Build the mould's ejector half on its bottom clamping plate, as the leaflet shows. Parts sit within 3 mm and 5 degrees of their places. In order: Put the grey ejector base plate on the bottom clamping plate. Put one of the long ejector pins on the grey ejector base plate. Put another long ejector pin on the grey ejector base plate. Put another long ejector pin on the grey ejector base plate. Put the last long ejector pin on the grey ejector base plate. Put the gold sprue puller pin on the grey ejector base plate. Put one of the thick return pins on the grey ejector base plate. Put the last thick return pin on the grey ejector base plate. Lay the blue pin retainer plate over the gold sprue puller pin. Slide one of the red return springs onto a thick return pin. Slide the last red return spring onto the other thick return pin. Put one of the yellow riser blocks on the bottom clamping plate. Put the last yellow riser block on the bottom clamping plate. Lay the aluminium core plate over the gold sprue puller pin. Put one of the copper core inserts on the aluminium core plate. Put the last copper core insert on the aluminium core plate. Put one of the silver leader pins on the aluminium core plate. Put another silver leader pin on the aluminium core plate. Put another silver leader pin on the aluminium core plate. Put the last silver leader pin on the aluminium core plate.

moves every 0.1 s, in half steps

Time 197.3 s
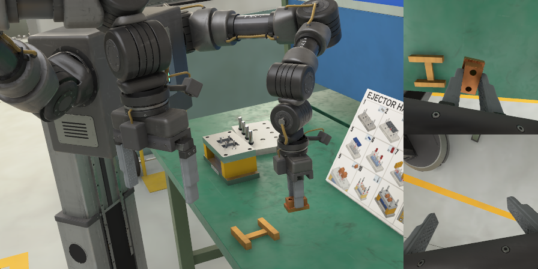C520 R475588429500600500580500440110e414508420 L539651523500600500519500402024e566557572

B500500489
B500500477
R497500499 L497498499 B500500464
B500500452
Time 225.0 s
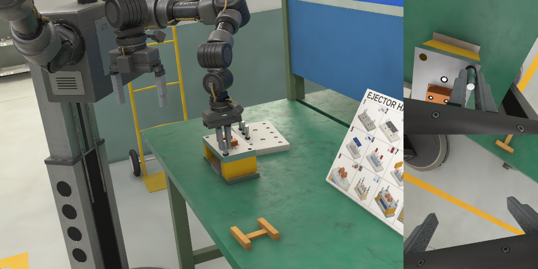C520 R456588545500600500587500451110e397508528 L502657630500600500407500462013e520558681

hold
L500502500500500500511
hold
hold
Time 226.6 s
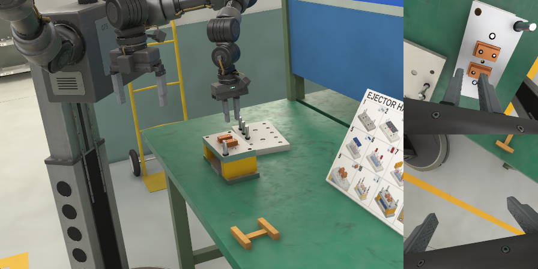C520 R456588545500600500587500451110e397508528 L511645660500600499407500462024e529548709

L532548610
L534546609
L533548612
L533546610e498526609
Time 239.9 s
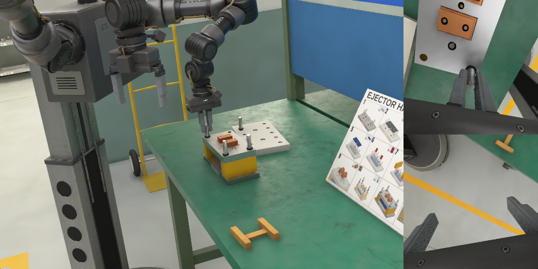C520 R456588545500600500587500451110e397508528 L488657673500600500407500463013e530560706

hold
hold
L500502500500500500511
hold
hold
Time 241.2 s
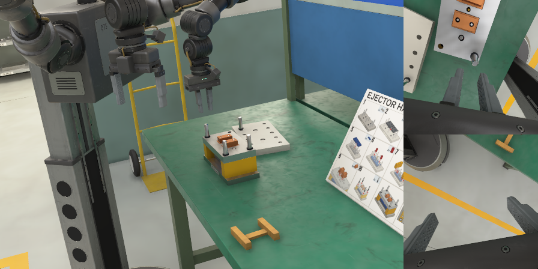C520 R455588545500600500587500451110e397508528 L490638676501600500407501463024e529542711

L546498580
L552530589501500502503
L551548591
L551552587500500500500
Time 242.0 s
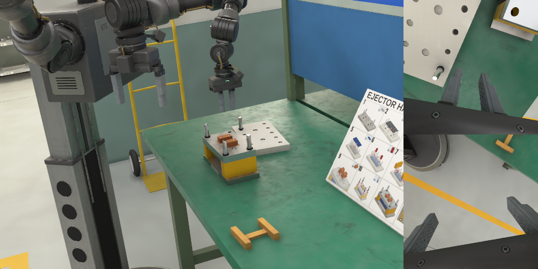C520 R456588545500600500587500451110e397508528 L510653710500600500407500463027e527555758

L549550588
L549546581
L539538568
L527528549
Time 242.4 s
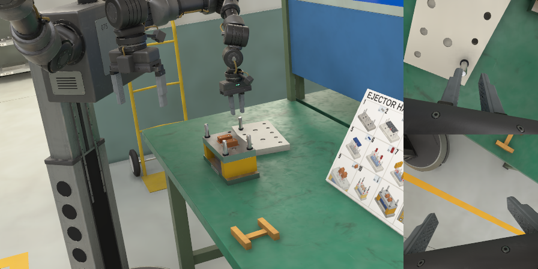C520 R456588545500600500587500451110e397508528 L518662725500600500407500463027e519561775

L515514526
hold
L502500499
hold
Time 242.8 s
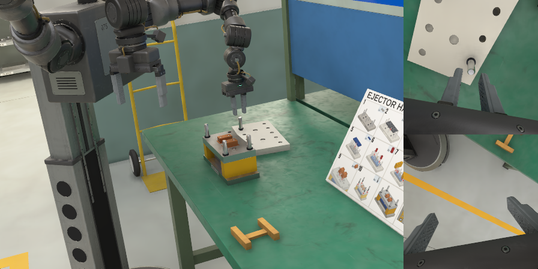C520 R456588545500600500587500451110e397508528 L520663727500600500407500463027e517562779

hold
hold
L497522499
L499542498
L500554500
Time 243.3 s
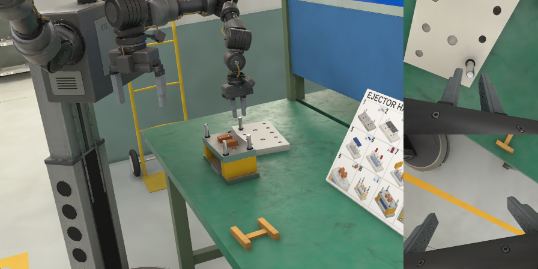C520 R456588545500600500587500451110e397508528 L519667727500600500407500463027e518564778

L502546499
L500530500
hold
hold
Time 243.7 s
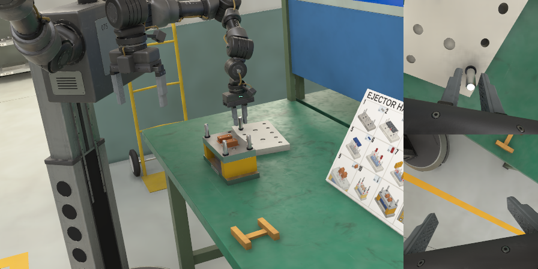C520 R456588545500600500587500451110e397508528 L520673727500600500407500463027e518568776

L500498500500500500481
hold
hold
hold
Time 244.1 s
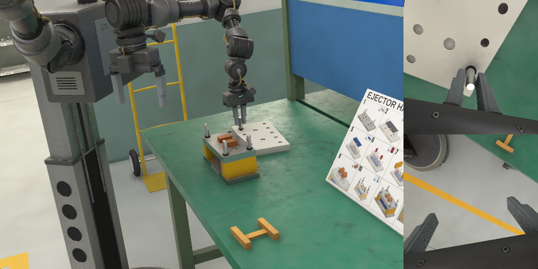C520 R456588545500600500587500451110e397508528 L520673727500600500407500463013e518568776

hold
hold
L498500501
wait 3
L500470500e500478504
L498438494e499460509
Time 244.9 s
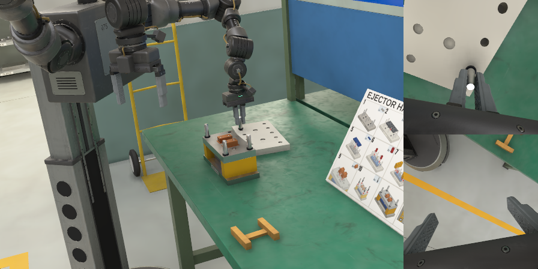C520 R456588545500600500587500451110e397508528 L519672727500600500407500463013e518567777

L493412473e510446492
Re500498500 L487410447e521446463
L480428415e541454422
L473452394e550470391
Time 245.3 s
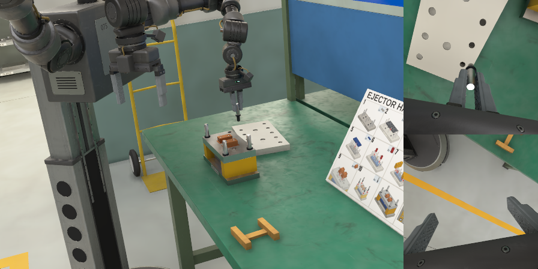C520 R456587546500600500587500451110e397508528 L517656718500600500407500463013e522557771

L470470380e551480373
L470476380e542484366
L470476380e532480363
L470480385
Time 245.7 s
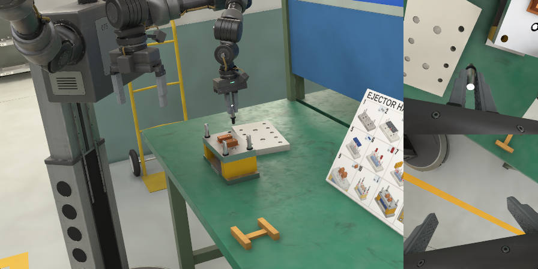C520 R456588545500600500587500451110e397507528 L511650695500600501407500463013e530553745

L475488402
L480498426
L489502457
hold
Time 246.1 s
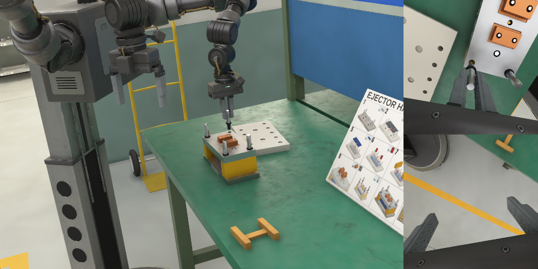C520 R456588545500600500587500451110e397507528 L507649679500600501407500463013e532553727

L500500500
hold
hold
L502508499
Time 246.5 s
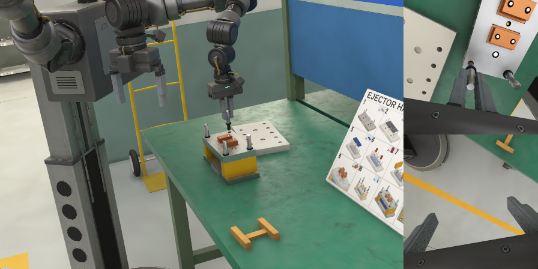C520 R456588545500600500587500451110e397507528 L507649679500600500407500463013e532553727

L502516499
L501524502
L499526503
L499528503
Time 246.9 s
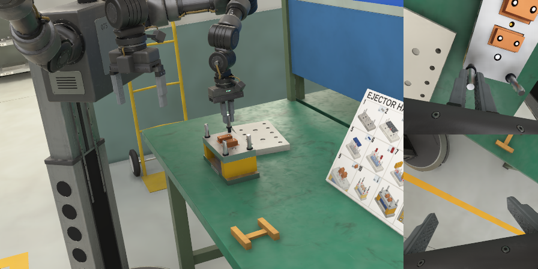C520 R456588545500600500587500451110e397507528 L507653679500600500407500463013e532556727

L500526500
L500518500
L500506500
hold
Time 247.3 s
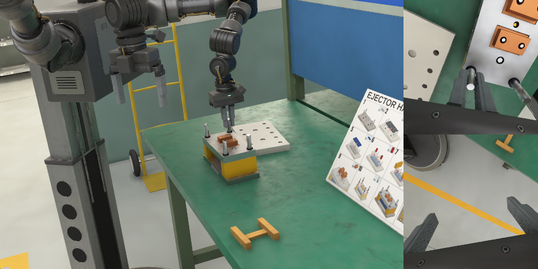C520 R456588545500600500587500451110e397507528 L507657679500600500407500463013e532559726

hold
L500502500500500500511
hold
hold
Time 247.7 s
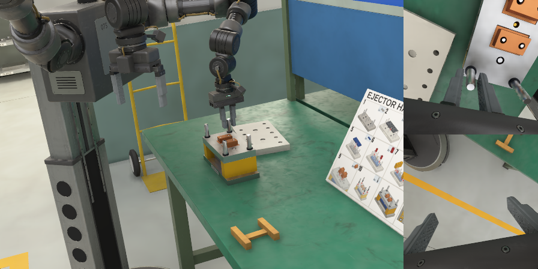C520 R456588545500600500587500451110e397507528 L507657679500600500407500463024e532559726

hold
L500494500
L500466500
L500434500e499440507
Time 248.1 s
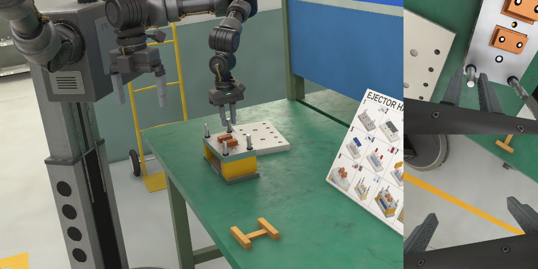C520 R456588545500600500587500451110e397507528 L508653679500600500407500463024e532558727

L500406500
L498394501
L498398501
L499420503
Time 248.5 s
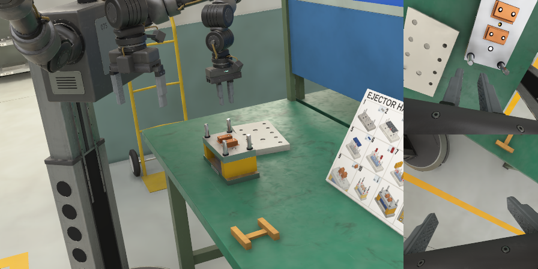C520 R456588545500600500587500451110e397507528 L507634679500600500407500463024e530542729

L501454502
hold
hold
hold
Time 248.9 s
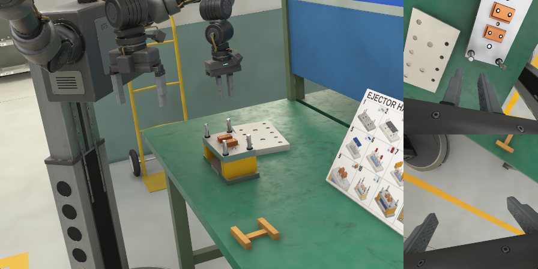C520 R456588545500600500587500451110e397507528 L508630679500600500407500463024e529537730

hold
hold
hold
hold
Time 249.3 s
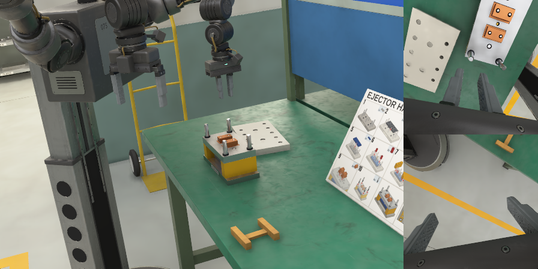C520 R456588545500600500587500451110e397507528 L507630679500600500407500463024e529537730

hold
hold
hold
hold
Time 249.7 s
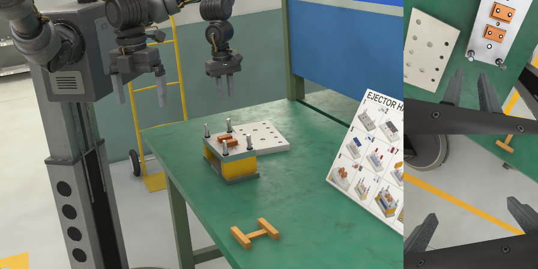C520 R456588545500600500587500451110e397507528 L508630679500600500407500463024e529538730

done
